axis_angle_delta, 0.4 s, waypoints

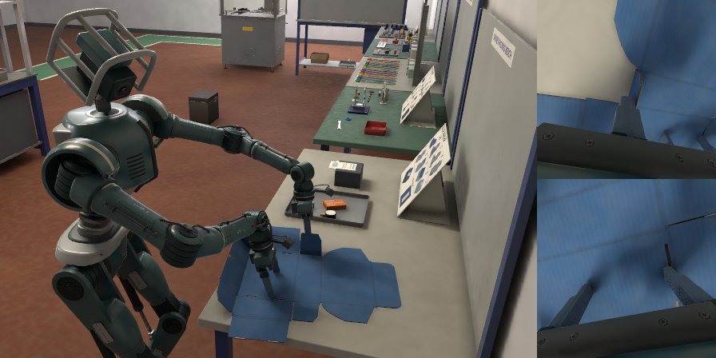R 514 -50 17, 27 0 -96, -1 -100 0, 109. L 606 146 72, 14 -16 -98, 2 -99 17, 0. Base. Camera 632 -1226 903, -11 90 -42, 99 12 1

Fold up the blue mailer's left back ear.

right position: -0.2 -0.5 -2.2; rotation: 0.57 0.76 0.32 1.4; gripper: 11.0
left position: 0.3 -4.9 -1.8; rotation: 1.00 0.01 0.00 9.4
base: 0.0 0.0 0.0
